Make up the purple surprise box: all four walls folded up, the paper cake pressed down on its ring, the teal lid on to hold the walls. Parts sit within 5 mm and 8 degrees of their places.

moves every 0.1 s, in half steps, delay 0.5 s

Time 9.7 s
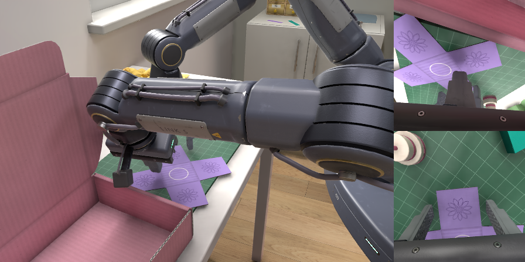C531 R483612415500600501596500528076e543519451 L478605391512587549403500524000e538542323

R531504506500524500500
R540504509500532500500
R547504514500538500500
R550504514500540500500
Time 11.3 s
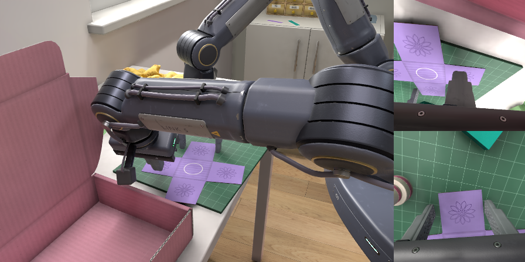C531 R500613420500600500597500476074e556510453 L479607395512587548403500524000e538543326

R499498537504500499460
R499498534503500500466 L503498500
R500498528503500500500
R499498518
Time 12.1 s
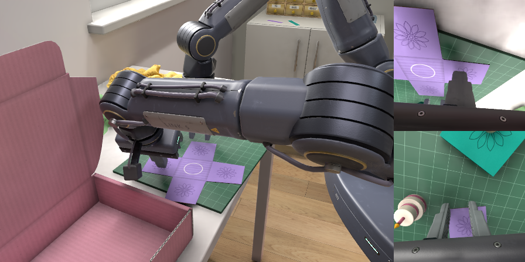C531 R499610430501600503597500476013e559509456 L480609400512587548403500524000e537543328

R502498499
hold
R503502498 L503504498
R505512493 L505514493500498500500
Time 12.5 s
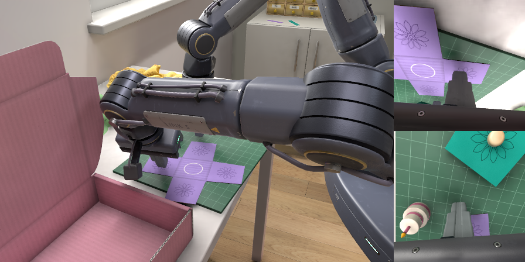C531 R499610431501600503597500477000e560509456 L480609400512587548403500524000e537543328

R504516492 L507520492
R502514493 L503520495
R499508493 L503514498
R497504487 L502512499
R498504484
R498502481
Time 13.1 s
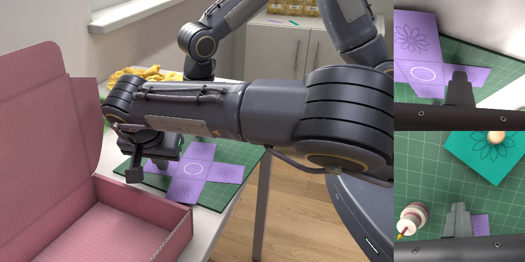C531 R500612431501600503597500477000e558509456 L480611399512587549403500523000e537544327

R499496486
R500488490494498502500 L503512500
R498474488490498503500
R498464484487500503500
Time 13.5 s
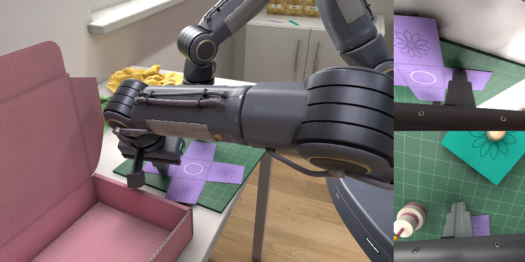C531 R499613430501600504597500476000e557510455 L480612399511586549403500523000e537544327

R495460478485500504500
R493458469484500505500
R495462453479500506500
R500474433475500507500
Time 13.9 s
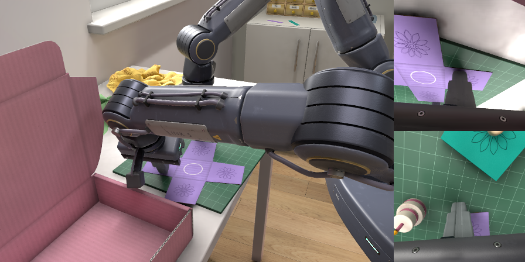C531 R499611429500600501597500477000e559509456 L480612399511586549403500523000e537544327

R506494418472498507500
R508510414469500507500
R504524425469500507500
R497536441468500508500
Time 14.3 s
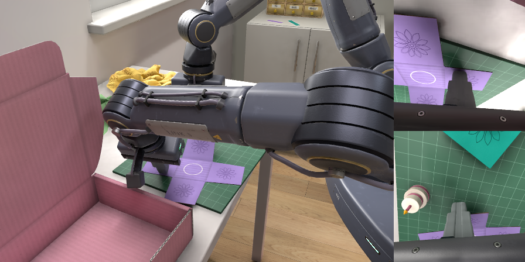C531 R498602424497600491597500476000e563508457 L480612399511587549403500523000e537544327

R495540458474500506500
R496534475487500503500
R498520488
R500508497
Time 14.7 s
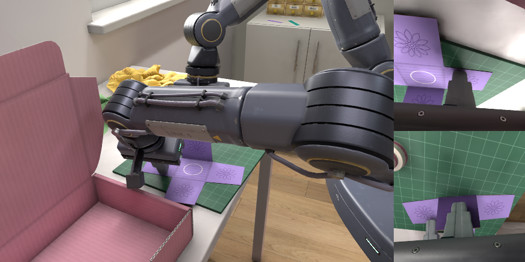C531 R499604407493595470597500477000e562509458 L480612399511586549403500523000e537544327

R501506502
R504506505
R503506508500500500500
R503506510
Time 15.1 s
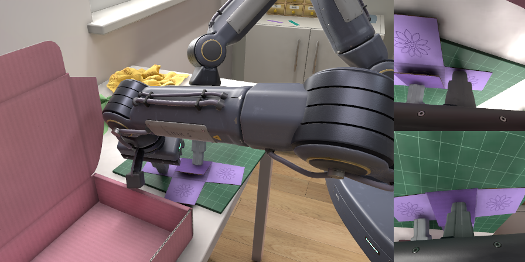C531 R498611401490591459597500477000e557512460 L480612399511586549403500523000e537544327

R504506512
R506508513
R506508513
hold
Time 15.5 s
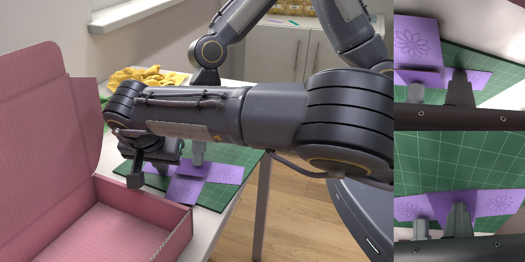C531 R498611401490590458597500477000e557512460 L480612399511586549403499523000e537544327

hold
hold
R500496526
R497480541
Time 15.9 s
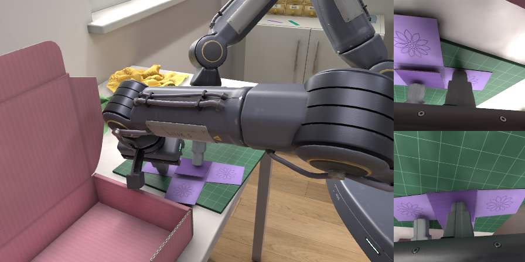C531 R498611401489590458597501477000e557512461 L480612399511586549403499523000e537544327

R494458541
R497450535
R497456535 L503508500
R487470536500500500500 L503500500
R457496526496500501500 L506488498
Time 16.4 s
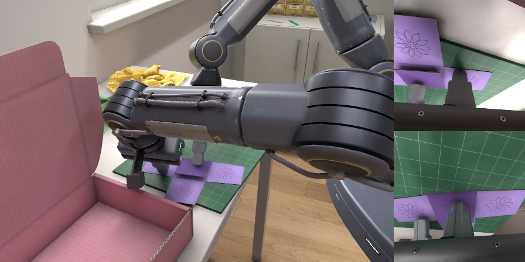C531 R498610405490590458597500477000e559512462 L480612399511586549403500523000e537544327

R430520512491500502500 L513476490496500501500
R438536483490500503500 L535476457481500505500
R460540460490500503500 L554486424463500509500
R484526461 L540496406450500511500
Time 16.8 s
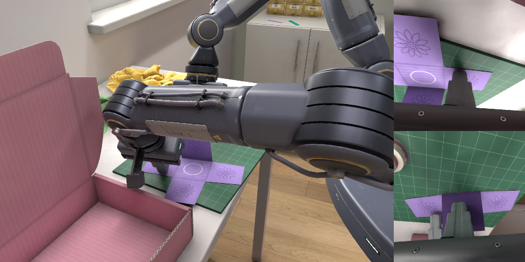C531 R497601413490591459597500477000e565509464 L480612399511586549403500523000e537544327

R496514475497500502500 L512504403443500512500
R500504490 L491510418448500511500
L483512434456500509500
L487508462474500506500
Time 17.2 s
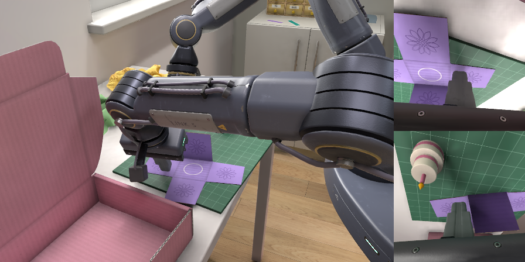C531 R484606413489588453597500477000e553517465 L485608393509591540403500523000e543534324

L497502487
hold
hold
R503506498500502500500 L500506500500502500500
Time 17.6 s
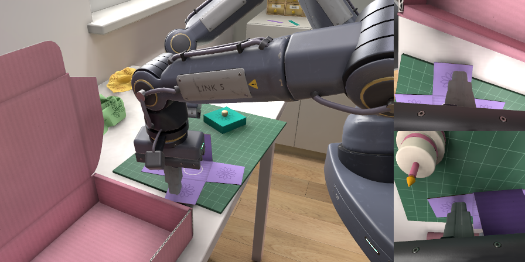C531 R483609408488586451597500477000e551518465 L487609374501600504403500523000e548527330

R503512498 L500514500
R503518498 L501516502500502500500
R502516499 L502512503
R502512499 L505506509
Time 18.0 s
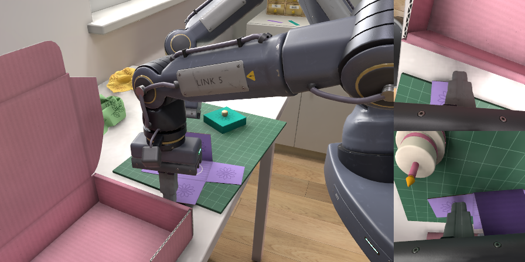C531 R483609408488587451597500477000e551518465 L486610371499600496403500523000e548527331

L504502512
L503498510
L502494509503500500500
L503486510506500501500
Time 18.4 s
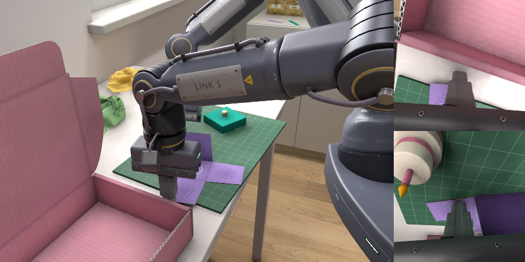C531 R483611408488586451597500476000e550519465 L485613372499600496403500524000e546528331

L503476510507500499500
L504468515512502498500
L505464519513502497500
L506460526517500496500
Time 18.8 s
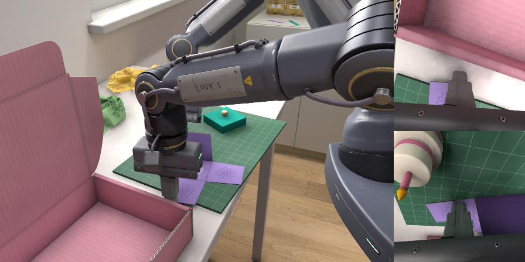C531 R483612408488586451597501476000e550519465 L486613373499600496403500524000e546528332

L510460535520500497500
L524470553523500494500
L537486565525500493500
L546506573528500493500
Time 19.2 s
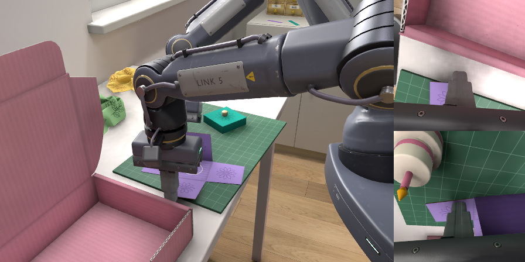C531 R483612408488586451597501476000e550519465 L486608373500600501403500524000e548527330

R502512499502502499500 L542516569531500493500
L530530560532500492500
L517540548532500492500
L511538533522500495500
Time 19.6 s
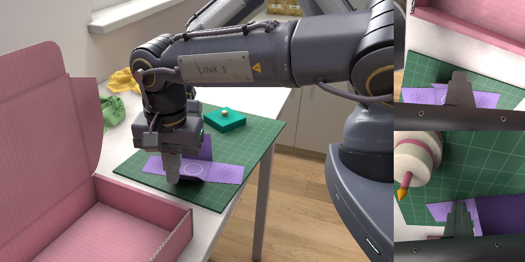C531 R483612408488586451597501476000e550519465 L489601381504599514403500524000e549525328

L507528518
L503514508
L502506499
L502506496
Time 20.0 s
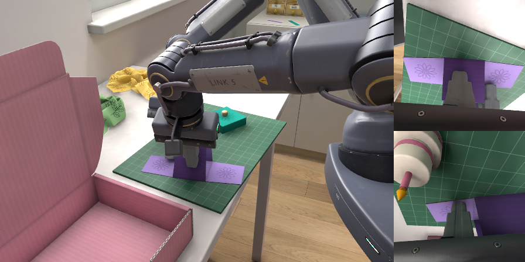C531 R483612408487586451597500476000e550519465 L497606395509593535403500524000e546529324

L499506493
L500506490
L499506486
L498506484
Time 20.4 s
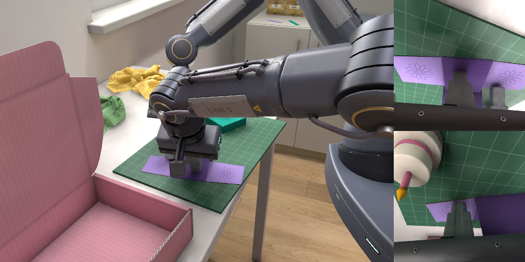C531 R483612408487587451597500476000e550519465 L498611399510590541403500524000e545531323

L498508481
L496506483
L498506481
L498506484
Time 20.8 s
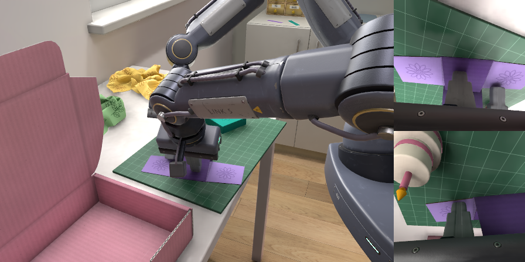C531 R483612408487586451597500475000e550519465 L498611399510590542403499524000e545531323

hold
hold
L489492483
L482478474
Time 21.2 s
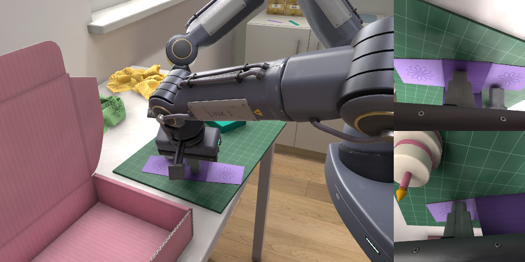C531 R483612408487586451597500475000e550519465 L497611397510590543403500524000e545531322

L483458472
R503510498 L490448472
R503506498 L492456468
R502500499 L494462467499498498500
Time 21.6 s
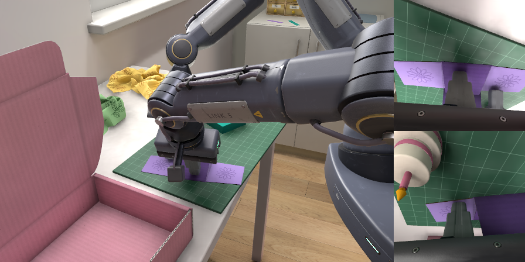C531 R483612408487586451597500475000e550519465 L497611396510590542403500524000e545532321

R502486499500498500500 L497446477498482491500
R502472499501496502500 L504426492496462485500
R497466500508486507500 L518444503494450487500
R493470501516470513500 L530478509495446494500
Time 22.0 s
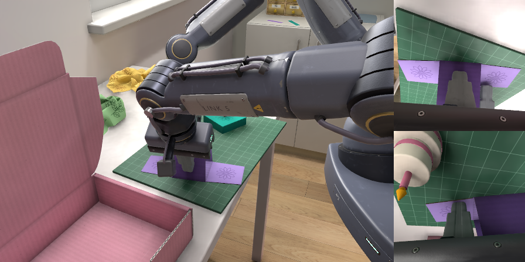C531 R483611408487587451597500475000e550519465 L493603390510590541403500524000e547529318

R486476501523454520500 L545498515498442504500
R481480502526442523500 L556498519500440513500
R478482502529436523500 L553498522504438515500
R477488503532432521500 L542498523508436514500
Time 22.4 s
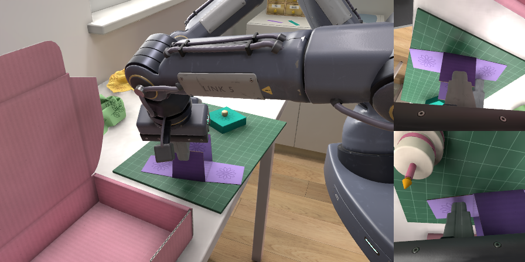C531 R483608408488587452598501478000e552517464 L493591386509591541400507506000e553522318

R476494502531432516500 L519502531507432509500
R477502503528436513500 L500502538507430505500
R475512504527434512500 L483506549504426502500
R474520503527428509500 L476506557501424502500
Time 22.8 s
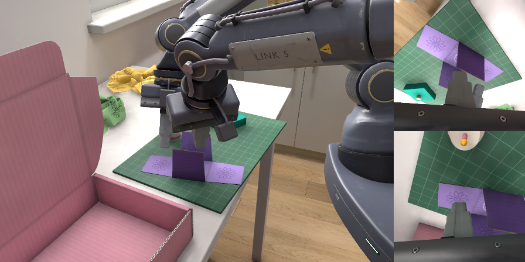C531 R479603409491593463598516515000e549518461 L503590390487591540407503463000e569509319

R474526503528428506500 L478506556500434503500
R477528503525434503500 L482504545501448504500
R483524501518448501500 L490502526501470504500
R489516499513464500500
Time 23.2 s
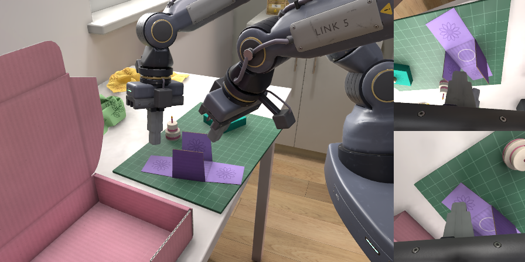C531 R474603410494598481576517562000e542522455 L505590397464588532436501424000e578503334

R494508499508482501500 L502500499500498500500
hold
R502498499500500500500
hold
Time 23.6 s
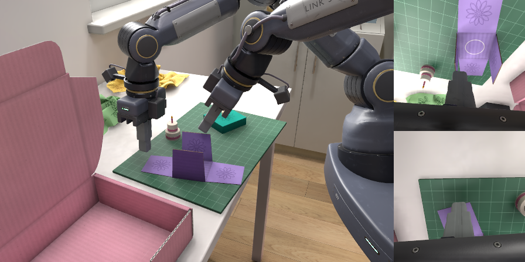C531 R468608410496600497536504593000e535528450 L500592408452587513474500403000e581505354

hold
hold
R502506499 L502506499
R503514500 L500514497
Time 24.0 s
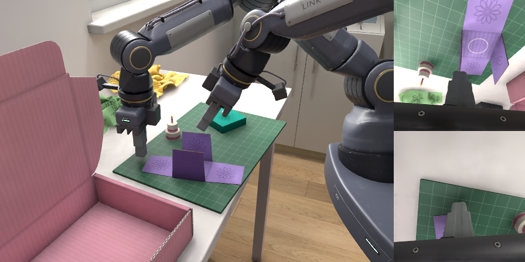C531 R467610411497600501524500597000e533529449 L500592408451587512476500403000e581505355

R503516500 L500516497
R506512498 L502514499
R512506496
R515502496 L503510498
R515502496
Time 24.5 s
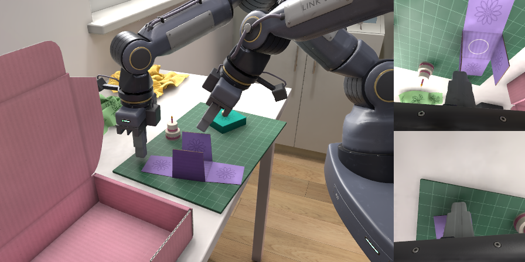C531 R467612410497600501524500597000e533530449 L500593408452587512476500403000e581505355

R513498497
R512490496499500496500
R513480497499498493500
R515470496497498490500 L500508497
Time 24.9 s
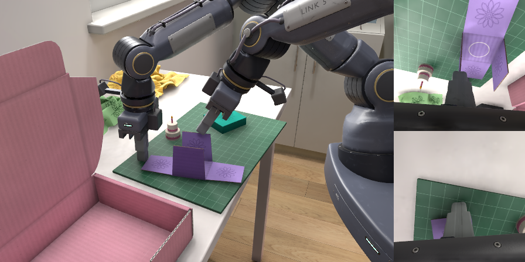C531 R468613410496600501524500597000e533529449 L500594408451586513476500403000e581505356

R519464492497500487500
R527462492496500483500 L500506500
R535462490497500480500 L501504502
R551472480495500478500
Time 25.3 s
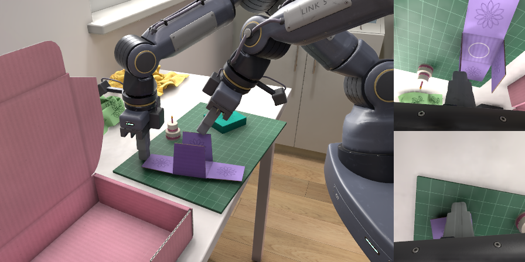C531 R469611410497600501524500597000e534529449 L500594408451586513476500403000e581505356

R566486468496498475500
R573502463493498472500
R573518463492500468500
R566532473492500468500
